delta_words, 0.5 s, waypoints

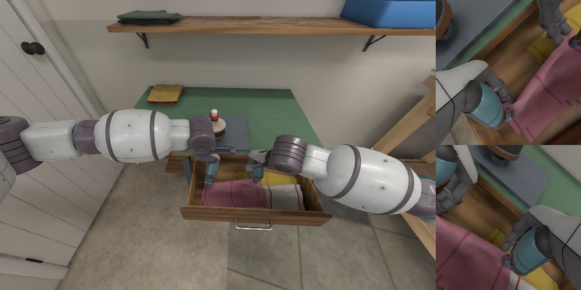R 148 545 347, 1 99 -13, -12 13 98, 8, tips 21 44 153, 30 73 155, 6 73 154. L -34 558 326, -10 86 -49, -16 -50 -85, 0, tips 21 -49 152, 30 -70 154, 6 -70 154. Base. Head 2 46. Camera 1238, 0 72 70, 100 0 0

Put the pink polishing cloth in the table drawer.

R up 2 away 1 tipaway 3 open 12t500494500i500506500m500505501 L up 2 away 6 tipaway 5 tipright 1 open 20t500510502i500492501m500492501 B500500500
